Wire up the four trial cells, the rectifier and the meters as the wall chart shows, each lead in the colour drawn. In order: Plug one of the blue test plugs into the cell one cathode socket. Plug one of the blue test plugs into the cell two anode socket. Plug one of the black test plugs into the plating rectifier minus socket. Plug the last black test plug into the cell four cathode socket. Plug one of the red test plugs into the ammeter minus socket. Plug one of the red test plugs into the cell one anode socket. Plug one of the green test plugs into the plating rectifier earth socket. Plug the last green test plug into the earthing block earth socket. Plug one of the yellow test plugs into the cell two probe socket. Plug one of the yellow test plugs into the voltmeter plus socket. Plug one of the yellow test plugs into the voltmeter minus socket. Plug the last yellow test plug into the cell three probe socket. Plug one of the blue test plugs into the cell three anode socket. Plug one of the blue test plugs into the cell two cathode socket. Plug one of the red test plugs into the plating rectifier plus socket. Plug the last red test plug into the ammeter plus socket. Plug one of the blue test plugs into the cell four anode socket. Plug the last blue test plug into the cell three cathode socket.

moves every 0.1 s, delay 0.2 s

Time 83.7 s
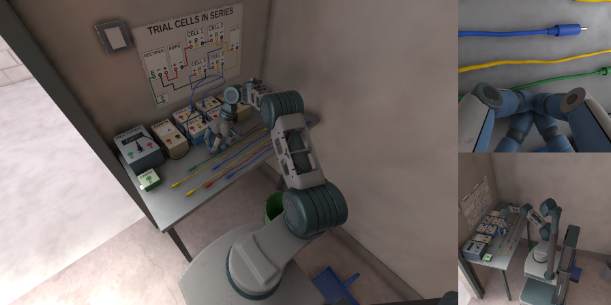C550 R482668397466590473406469514004t500487657i509500658m500510657r487500657e535586362 E466550

Rt500505498i491500495m500491495r509500496
Rr510500495
Rt500505497i490500494
hold
R500496500t500510495i484500490m500484491r516500491
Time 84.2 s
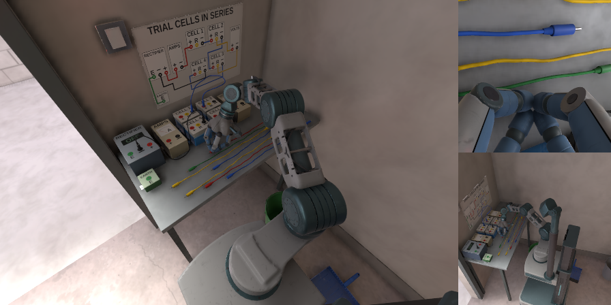C550 R482666397466590472406469514005t500486657i509500658m500510657r487500657e536584361 E466550

R500489500501499501500t500515492i476500485m500477485r523500486
R499480499504498501500i476500484m500476484r524500485
R497473499508496501500t500515491
R492471499512493501500
R487474499517491502500
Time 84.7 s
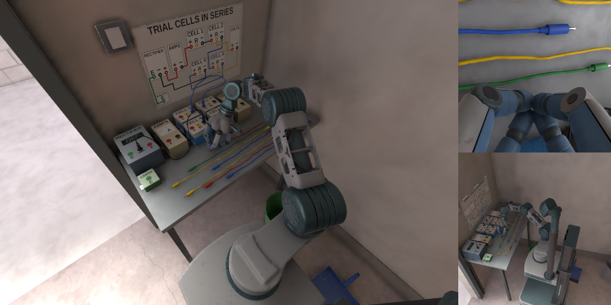C550 R482662397466590474406468512004t500486657i509500657m500509657r487500657e536582360 E466550

R482476499522489502500
R480478497525487501500t500517490i474500482m500475483r526500483e496498451
R477480498527485500500t500520488i470500478m500470479r531500479
R476483498528485499500t500523485i466500473m500466473r535500474
R475484498528486497500t500526483i462500468m500462469r539500469e485491451
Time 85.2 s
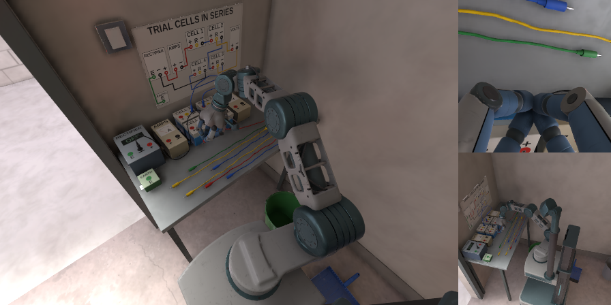C550 R476649397465594495407465488004t500486657i509500657m500509657r487500657e536577342 E466550

R475485498528486495500t500529480i459500463m500459464r542500464e485482458
R474487499528486494500t500531477i456500458m500457459r545500459e488476466
R475489499528487493500e488478474
R474490499528488491500e487481481
R474492499529489490500i457500458e485485488
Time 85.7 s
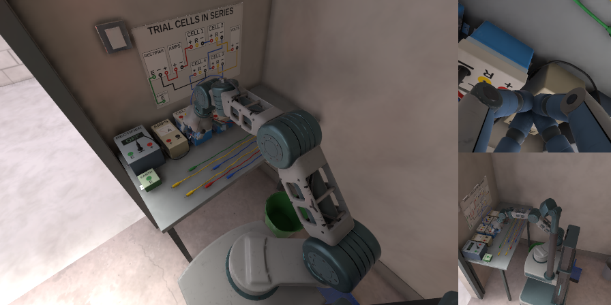C550 R462640397465587535416487447003t500487657i508500657m500509657r487500657e530570319 E466550

R475496500527490490500e483491494
R478500501525491490500e480497500
R482505503522493490500e478502504
R486512505519494490500e477508506
R490517506516495492500e477511508
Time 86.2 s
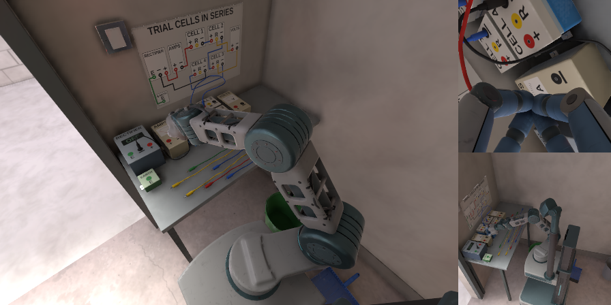C550 R449636398467567566430530435003t500487657i508500657m500508657r487500657e522564314 E466550

R494519507513497494500e478511509
R497519506510498495500e480511508
R498516505508498496500t500527481i462500466m500462466r540500466e483510507
R499510503505499497500t500522486i468500475m500468475r534500475
Rt500517490i475500482m500475482r527500482
